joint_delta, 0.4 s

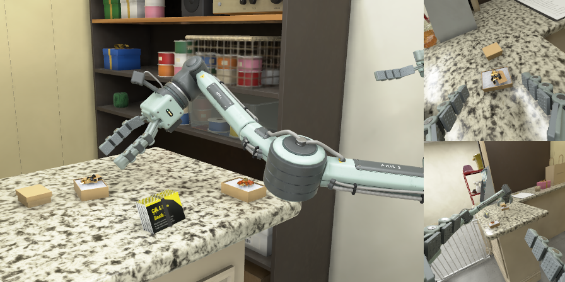R joints 63 22 -7 136 -97 80 46, 393 1 1143, 34 94 -7, 84 -34 -42, 116. L joints 97 50 -76 67 33 -104 -105, 679 576 977, 20 75 -63, 96 -26 0, 100. Torso joints 221. Camera -69 1002 1218, 71 -66 -24, -68 -73 1

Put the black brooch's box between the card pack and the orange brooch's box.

R499500500499501499499500 L493499498485493519501500
